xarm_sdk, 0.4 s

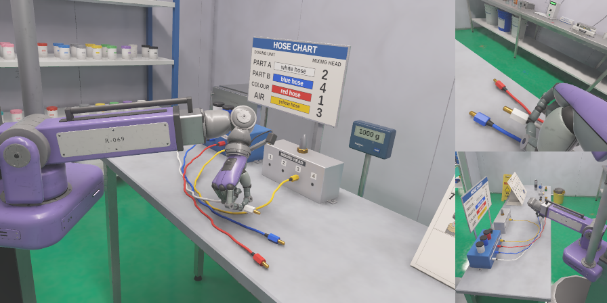R 571 0 51, 35 -11 -93, -54 -84 -10, 0, tips 18 38 104, 19 56 103, 7 33 70, -8 29 64, -17 31 56. Base. Camera 582 -794 479, -7 94 -33, 99 9 6
arm.set_servo_cartesian([570.7, -0.1, 51.0, -173.7, -20.7, -34.9])
arm.set_gripper_position(0)
arm.move_thumb(17.6, 37.9, 103.8)
arm.move_index(19.2, 55.9, 103.4)
arm.move_middle(6.9, 32.5, 69.7)
arm.move_ring(-7.9, 28.9, 63.9)
arm.move_little(-17.1, 31.3, 56.1)
base.move(0.0, 0.0, 0.0)

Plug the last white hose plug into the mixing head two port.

arm.set_servo_cartesian([580.3, 56.4, 68.1, -173.9, -19.8, -17.3])
arm.move_thumb(18.5, 44.2, 100.6)
arm.move_index(20.3, 49.3, 99.4)
arm.move_middle(6.9, 32.3, 70.4)
arm.move_ring(-8.2, 28.7, 63.2)
arm.move_little(-16.5, 30.9, 57.2)
